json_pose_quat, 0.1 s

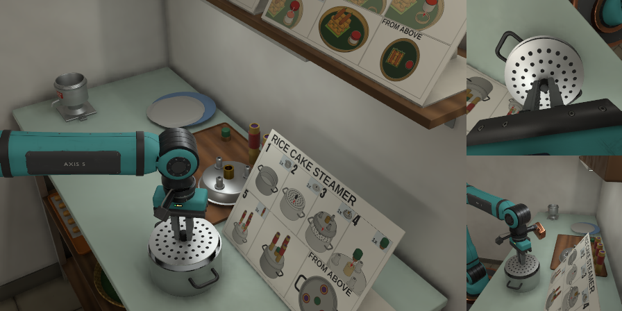R 493 -289 118, 0 1 -100, -64 77 1, 17. Camera -17 -1007 968, 55 59 -59, 73 -68 -1
{"arm": {"position": [0.493, -0.289, 0.118], "rotation": [0.000, -0.341, 0.940, 0.004], "gripper": 0.017}}

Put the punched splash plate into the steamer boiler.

{"arm": {"position": [0.493, -0.288, 0.105], "rotation": [0.000, -0.342, 0.940, 0.003], "gripper": 0.000}}
